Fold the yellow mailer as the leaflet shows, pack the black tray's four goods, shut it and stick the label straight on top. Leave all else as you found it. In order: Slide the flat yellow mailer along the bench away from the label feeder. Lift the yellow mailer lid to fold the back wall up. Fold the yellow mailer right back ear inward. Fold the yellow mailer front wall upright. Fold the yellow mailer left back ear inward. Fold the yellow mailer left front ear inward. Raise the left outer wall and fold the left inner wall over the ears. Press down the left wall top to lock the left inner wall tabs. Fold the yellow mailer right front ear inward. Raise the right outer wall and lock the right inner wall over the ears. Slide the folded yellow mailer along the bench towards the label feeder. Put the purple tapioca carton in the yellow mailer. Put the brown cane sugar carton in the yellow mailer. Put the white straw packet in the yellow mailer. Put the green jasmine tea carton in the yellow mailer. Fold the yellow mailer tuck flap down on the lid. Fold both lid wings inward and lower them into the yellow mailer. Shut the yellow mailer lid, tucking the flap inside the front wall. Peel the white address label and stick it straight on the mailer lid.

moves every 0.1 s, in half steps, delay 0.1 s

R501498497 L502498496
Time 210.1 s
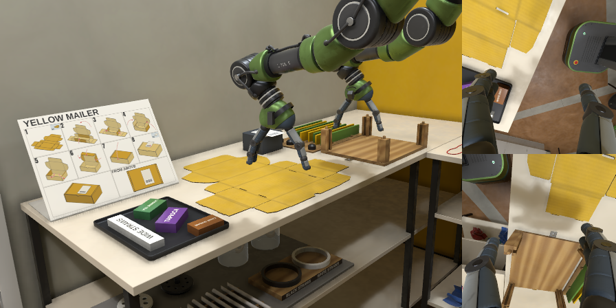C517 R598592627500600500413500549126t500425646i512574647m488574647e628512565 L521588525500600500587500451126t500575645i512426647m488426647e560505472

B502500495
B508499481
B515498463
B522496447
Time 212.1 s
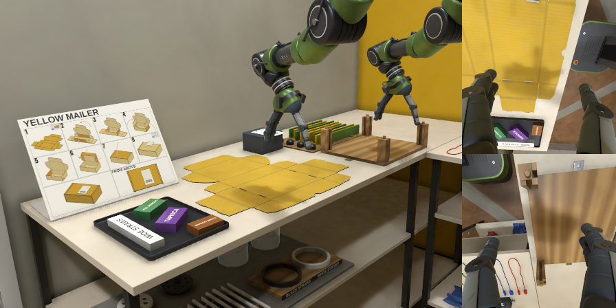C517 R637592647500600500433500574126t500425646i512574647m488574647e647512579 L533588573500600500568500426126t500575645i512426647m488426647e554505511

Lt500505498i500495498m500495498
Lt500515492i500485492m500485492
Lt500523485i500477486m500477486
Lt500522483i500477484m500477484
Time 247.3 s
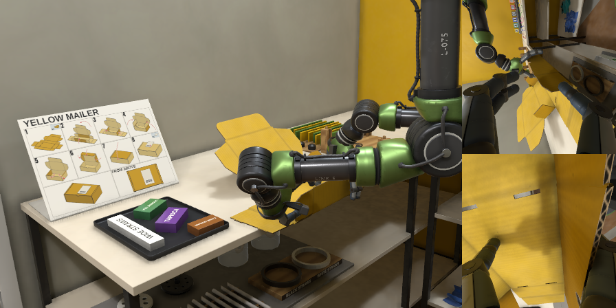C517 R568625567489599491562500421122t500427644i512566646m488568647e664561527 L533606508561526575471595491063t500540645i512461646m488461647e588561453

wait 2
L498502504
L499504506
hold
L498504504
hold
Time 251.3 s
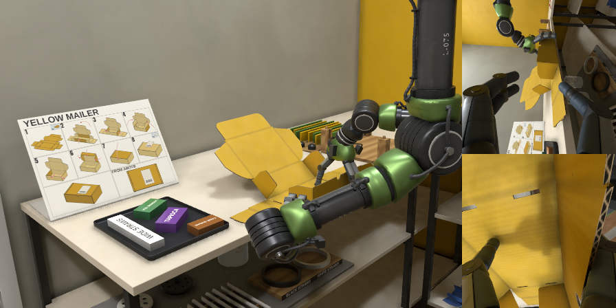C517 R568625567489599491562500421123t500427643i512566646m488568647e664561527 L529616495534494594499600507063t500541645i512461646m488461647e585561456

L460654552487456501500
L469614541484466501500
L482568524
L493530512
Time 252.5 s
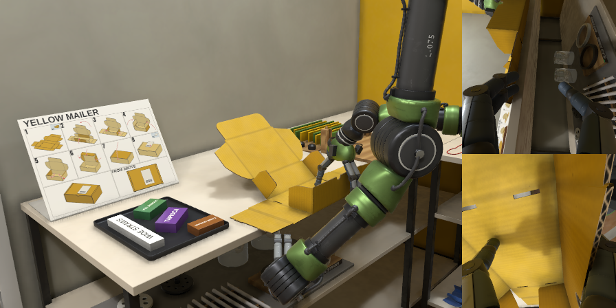C517 R568625567489599491562500421123t500427643i512566646m488568647e664561527 L520642506509498600496600502063t500541645i512461646m488461647e573561454

L467442523485520524500
L480430513481526529500
L488426510479530530500
L493426512478534526500
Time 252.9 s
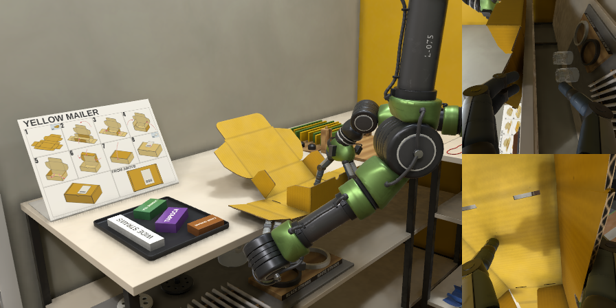C517 R568625568489599491562500421124t500426643i512566646m488568647e664561527 L515636509516505599488599497063t500541645i512461646m488461647e575561455

L498426516475536521500
L507422522473538517500
L515416531471538514500
L526414540468536513500
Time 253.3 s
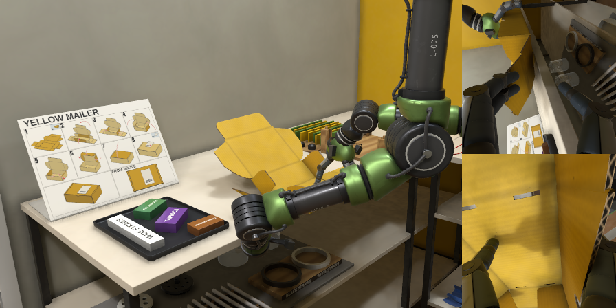C517 R568625568489599491562500421124t500426643i512566646m488568647e664561527 L514624511533522592472595488063t500541645i512461646m488461647e579561454

L532416550467532512500
L539422561466526510500
L540430569465520508500
L543442577468514506500
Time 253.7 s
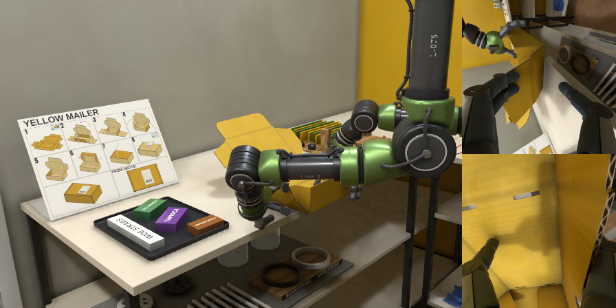C517 R568625568489599491562500421124t500426643i512566646m488568647e664561527 L519611517546539579463590477062t500541645i512462646m488461647e581561454

L542454584469510503500i500498500
L543466589468508502500
L540478588466506503500i500497501
L529488567475504502500
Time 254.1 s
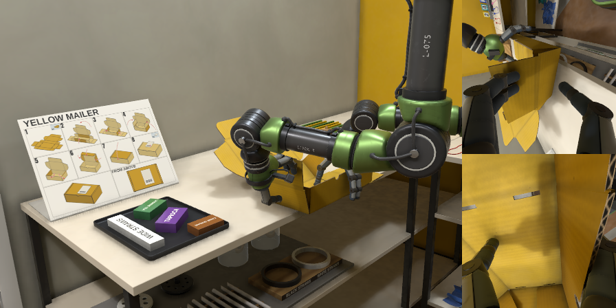C517 R568625568489599491562500421124t500426643i512566646m488568647e664561527 L525604529550554568458584465062t500541645i512462646m488461647e579561454

L517494541484502501500
hold
hold
Li500497500
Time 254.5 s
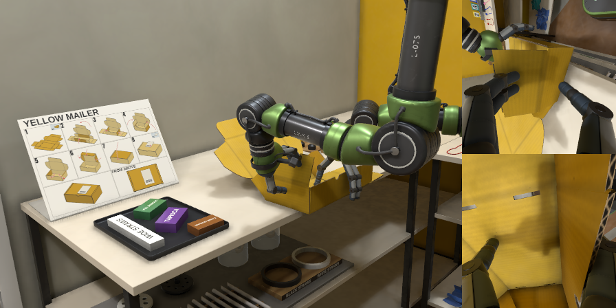C517 R568625568489599491562500421124t500426643i512566646m488568647e664561527 L529602537551561560457579456063t500541645i512462647m488461647e575561457

Li500496500
L500502504501500502500t500502500i500493500m500497500
L490504511508508505500
L481506519514516507500t500504500i500491500m500496500
L472508527522524512500t500504500i500490500m500497500
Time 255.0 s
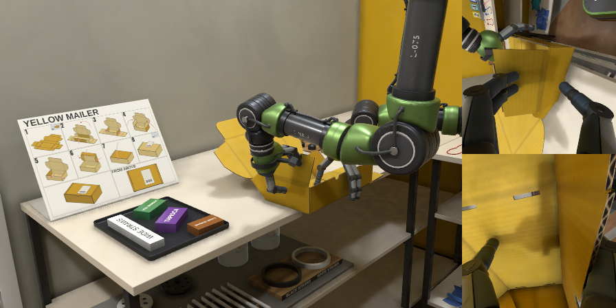C517 R568625568489599491562500421124t500426643i512566646m488568647e664561527 L529602537551561560456579457065t500542645i512460647m488459647e575561457

L468508532525526513500t500504500i500491500m500497500
L468510532526528514500t500504500i500491499m500496500
L468510532526528514500t500504500i500492499m500495500
L468510532525528517500t500505500i500493499m500495500
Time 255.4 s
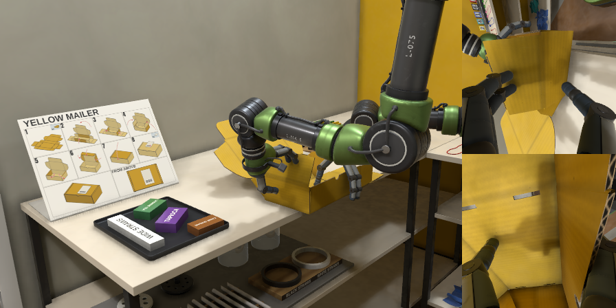C517 R568625568489599491562500421124t500426643i512566646m488568647e664561527 L525603541556557560447580473076t500546645i512450646m488455647e571561460

L467510533525526517500t500505500i500494500m500495500
L461508539528524518500t500504500i500499501m500495500
L457508547531522516500t500504500i500501501m500493500
L449508557536520515500t500503500i500503501m500494500
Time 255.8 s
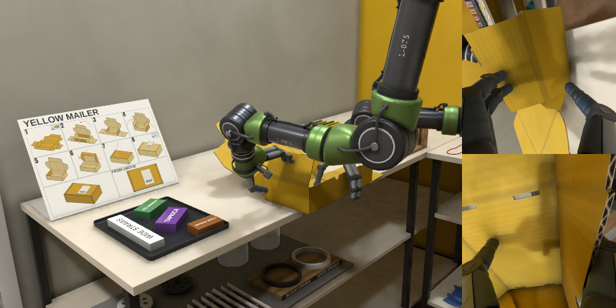C517 R568625568489599491562500421124t500426643i512566646m488568647e664561527 L520605546560553559438578493088t500552645i512443646m488450647e566560463

L446510561536516512500t500505500i500500501m500493500
L455510555535514506500i500499500m500495500
L467512545528512496500t500505500i500497500m500494500
L484514531523512488500i500497500
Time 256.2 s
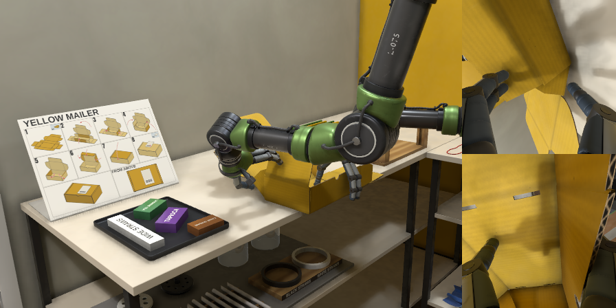C517 R568625568489599491562500421124t500426643i512566646m488568647e664561527 L513605554563547562433574512095t500556646i512444647m488442646e558558468

L496516524518514479500t500505500i500495500m500495500
L503518519515514476500
L506516517517516475500t500503500i500496500m500499500
L510514515521518477500t500502500m500502500
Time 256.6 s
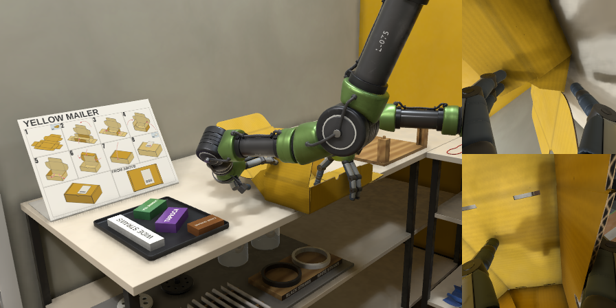C517 R568625568489599491562500421124t500426643i512566646m488568647e664561527 L511608559572532562442576528107t500561646i512440647m488435646e550555473

L518508512527522483500m500503500
L525500503530522495500
L532490491531520508500i500499499
L540484477531514523500
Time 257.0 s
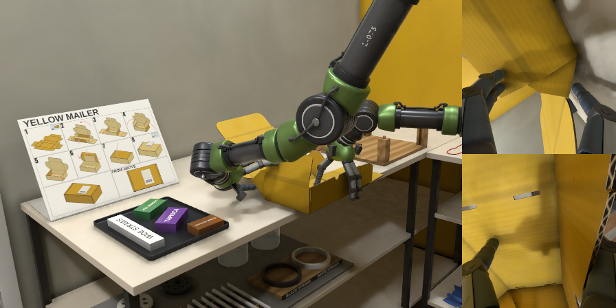C517 R568625568489599491562500421124t500426643i512566646m488568647e664561527 L513609561581516557454577544109t500564646i512437647m488437646e542551478

L548480467529510531500t500499500
L557478459523504535500t500498500i500501500
L563480457517496537500
L557486470505486537500m500501501
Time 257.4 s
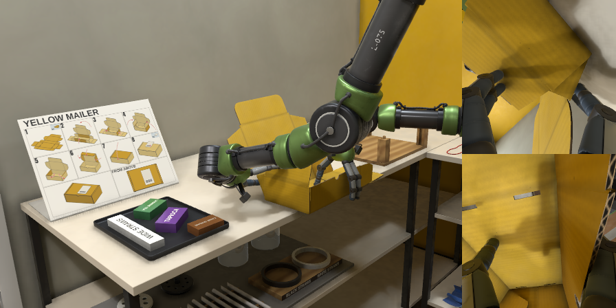C517 R567625568489599491562500421124t500426643i512566646m488568647e664561527 L519606556582519554448563558111t500565645i512437646m488438646e550555472

L548494486498478537500t500496501
L539500501493476540500i500501501
L531506508492474543500t500494502m500500499
L528510510493476545500m500499500
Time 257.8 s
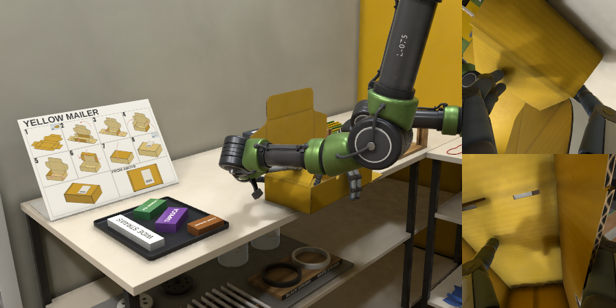C517 R568625568489599491562500421124t500426643i512566646m488568647e664561527 L525605553574531559434552555111t500566644i512437646m488438647e567560462

L524512508496480545500t500493502i500502501
L520510506498486534500t500492502i500503501
R503518498 L514506503t500491502
Lt500493502i500504501m500502500
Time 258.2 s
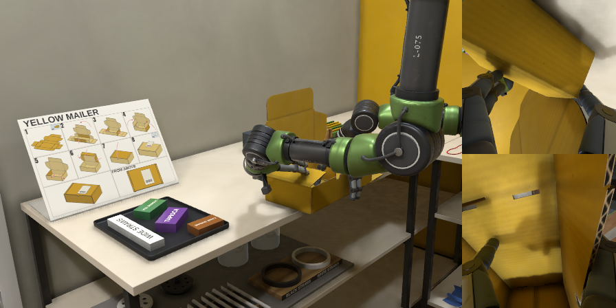C517 R568625568489599491562500421124t500426643i512566646m488568647e664561527 L528607554558549565418536545113t500567645i512436646m488437647e577561455

Lt500490502i500506501m500505500
Lt500487503i500509502m500507501
hold
Lt500489502i500506501m500502500
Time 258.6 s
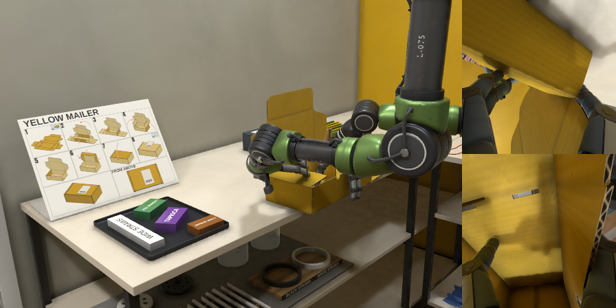C517 R568625568489599491562500421124t500426643i512566646m488568647e664561527 L529608554553552567415531543110t500566645i512437647m488441647e579561454

Lt500492502i500503501m500499500
Lt500494502m500497500
L504500502499498503500t500495501i500501500m500496500
L500502504499498506500t500499501i500497500m500494500
L497502502494492506500t500501500i500495499m500493499
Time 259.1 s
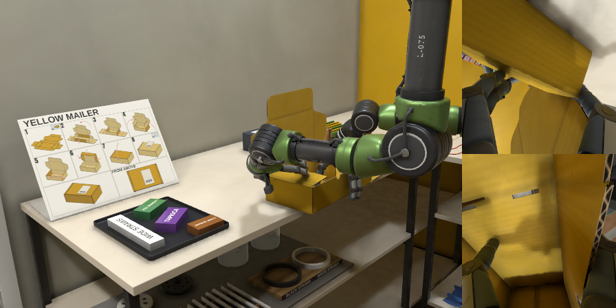C517 R568625568489599491562500421124t500426643i512566646m488568647e664561527 L529608554553552567415531542109t500566645i512439647m488441648e579561454

L492504503487486506500t500501501i500495500
L489506498477476505500i500496499
L485508495470470505500t500498501i500499500m500499500
L487508494471470502500t500493501i500506501m500504501
